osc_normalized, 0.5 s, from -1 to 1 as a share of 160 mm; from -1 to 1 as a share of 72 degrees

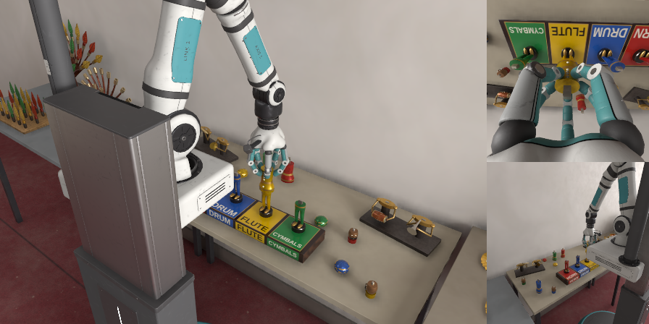R 368 -68 201, -1 -1 -100, 80 60 -1, 30, tips 0 -23 146, 21 -7 146, 14 19 146, -13 18 146, -24 -8 146. Base. Camera -527 -656 905, 67 51 -53, 60 -80 0

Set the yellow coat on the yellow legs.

[0.001, -0.001, -0.002, 0.000, 0.000, 0.000, 0.36, 0.000, -0.143, 0.041, 0.183, -0.068, 0.059, 0.103, 0.156, 0.059, -0.102, 0.154, 0.060, -0.182, -0.059, 0.058, 0.000, 0.000, 0.000]
